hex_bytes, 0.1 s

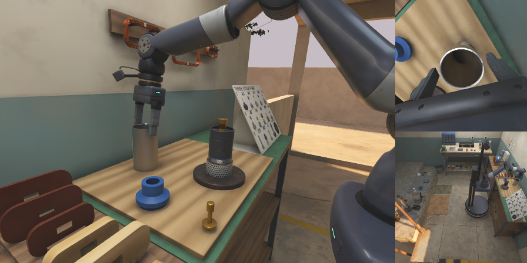R -149 144 580, -11 99 -10, -63 1 78, 91. Base. Camera 281, 1 25 97, 100 -4 0

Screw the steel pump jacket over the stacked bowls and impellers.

7F47FD8658008008002B1800800800
